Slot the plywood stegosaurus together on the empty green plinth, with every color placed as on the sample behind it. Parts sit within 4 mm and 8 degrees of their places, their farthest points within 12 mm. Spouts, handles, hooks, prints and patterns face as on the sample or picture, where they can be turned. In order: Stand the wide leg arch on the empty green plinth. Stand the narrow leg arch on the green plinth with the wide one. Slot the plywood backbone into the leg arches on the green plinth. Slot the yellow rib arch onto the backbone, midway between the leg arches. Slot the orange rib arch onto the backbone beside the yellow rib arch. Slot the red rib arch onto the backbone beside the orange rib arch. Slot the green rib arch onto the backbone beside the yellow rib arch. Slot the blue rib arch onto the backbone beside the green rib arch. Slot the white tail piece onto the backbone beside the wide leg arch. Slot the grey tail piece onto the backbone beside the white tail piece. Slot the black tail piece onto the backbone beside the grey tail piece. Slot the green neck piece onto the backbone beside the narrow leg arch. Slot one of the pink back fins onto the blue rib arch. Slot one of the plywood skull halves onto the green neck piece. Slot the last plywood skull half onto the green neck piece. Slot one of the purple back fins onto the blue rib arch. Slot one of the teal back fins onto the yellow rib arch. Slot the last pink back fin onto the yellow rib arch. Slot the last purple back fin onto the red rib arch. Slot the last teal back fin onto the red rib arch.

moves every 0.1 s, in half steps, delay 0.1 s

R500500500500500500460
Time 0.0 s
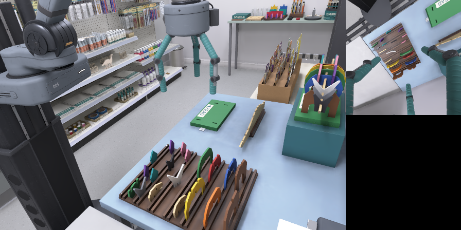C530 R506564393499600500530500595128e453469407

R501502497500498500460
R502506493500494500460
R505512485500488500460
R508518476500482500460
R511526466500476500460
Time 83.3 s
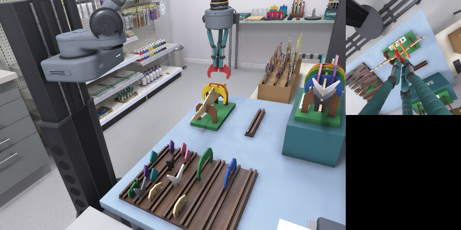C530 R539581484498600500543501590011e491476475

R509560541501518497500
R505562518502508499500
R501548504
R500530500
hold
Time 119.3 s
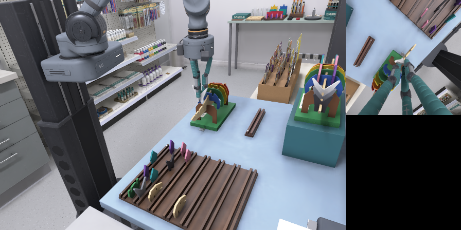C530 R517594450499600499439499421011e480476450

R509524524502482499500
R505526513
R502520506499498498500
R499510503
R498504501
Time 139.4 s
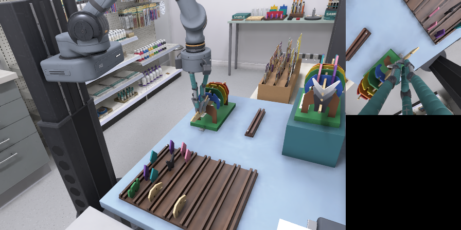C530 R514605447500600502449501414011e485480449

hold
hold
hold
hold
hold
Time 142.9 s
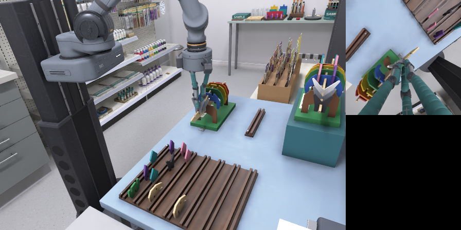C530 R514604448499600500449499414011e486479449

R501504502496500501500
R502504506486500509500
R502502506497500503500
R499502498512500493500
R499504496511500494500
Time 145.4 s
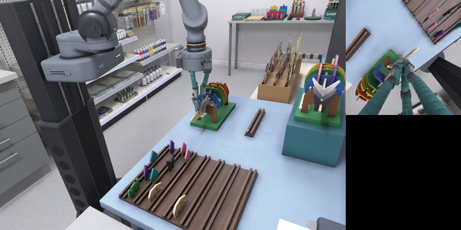C530 R514605448499600499449499414011e488478451

hold
R501502502506500498500
R500502500509500496500
R501504502499500503500
R502504506486500508500
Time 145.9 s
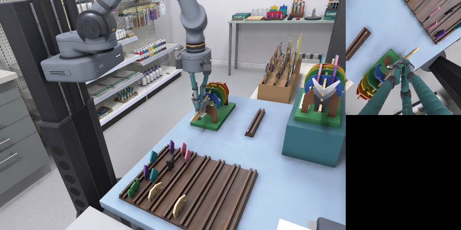C530 R514605448500600502449502414011e488478450

R501502504496500501500
R500502500512502493500
R498504494509502495500
R499504498496500501500
R504502505493500505500
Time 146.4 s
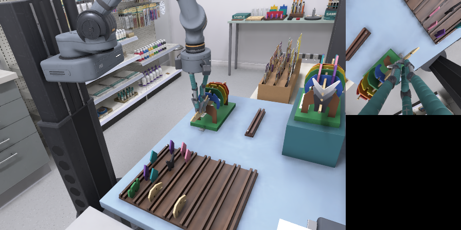C530 R514605448500600502449501414011e488478450

hold
hold
hold
hold
hold
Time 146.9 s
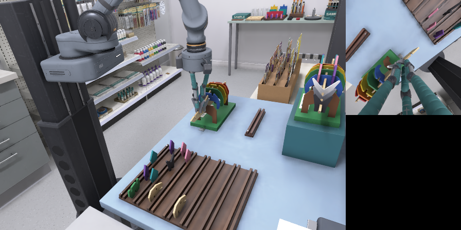C530 R514605448499600499449499414011e489478451

R500502500505500496500
R500502500509500495500
R501502502499500503500
R502502506486500509500
R501502504497500503500e511496511
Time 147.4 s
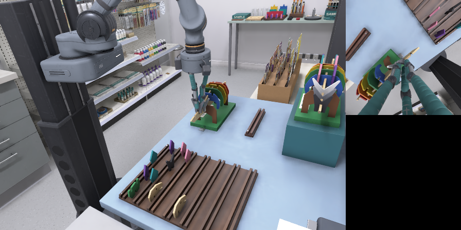C530 R514605448498600499449499414011e489478453

R500502500512500493500
R499504496509502495500
R499504498496500501500
hold
hold
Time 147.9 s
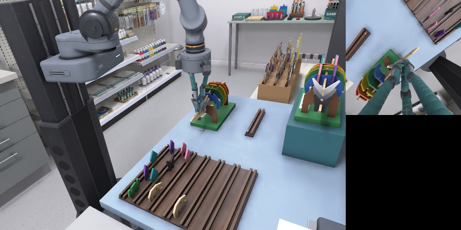C530 R514605448499600500449499414011e489478452

R500502500
hold
hold
hold
hold
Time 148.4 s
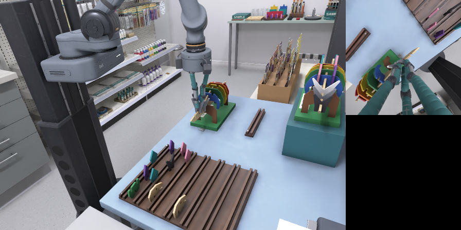C530 R514605448499600499449499414011e489478452

hold
R500502500506502498500
R500502500507502497500
R501502502497500503500
R502502506488500509500
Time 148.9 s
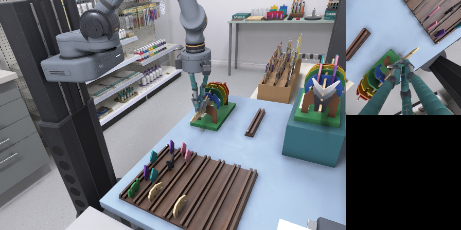C530 R514605448500600502448502414011e489478451

R502502506496500501500
R499502498512500491500
R499504496511500496500
R500504500497500503500
R503502503
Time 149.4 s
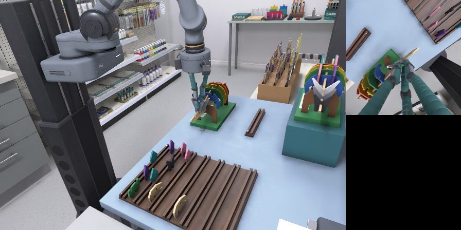C530 R514605448500600502449502414011e489478451

hold
hold
hold
hold
hold
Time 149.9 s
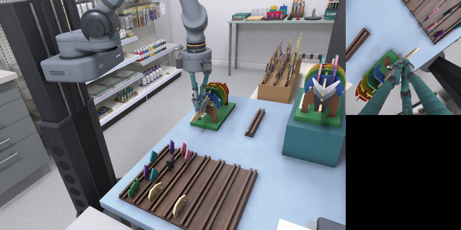C530 R514605448499600500449499414011e490478452

R501506502506500498500
R499510498511500494500
R500512500502500499500
R502512506489500506500
R502512506495500504500
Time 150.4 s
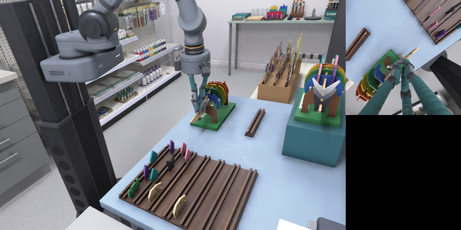C530 R514606447500600501449501414011e490478452

R502512499509500495500
R501510497516500492500e475512456
R501510502507500497500
R501508504496500501500
R504508505
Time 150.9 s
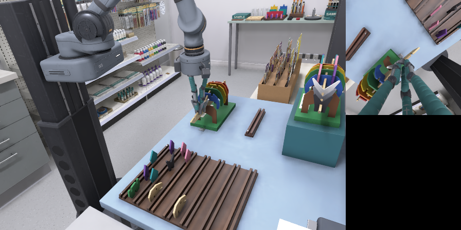C530 R514606447502600504449504414011e488479448

R503508503499500503500
hold
hold
R501508504
hold
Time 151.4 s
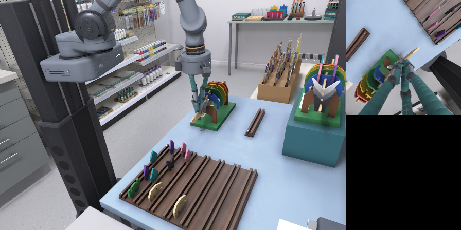C530 R514606447500600502449502414011e488479449

R501510502506500498500
R501512502509500496500e482514475
R502514506499500503500e501514502
R503514507488500507500e525512531
R502514506499500503500e515506505
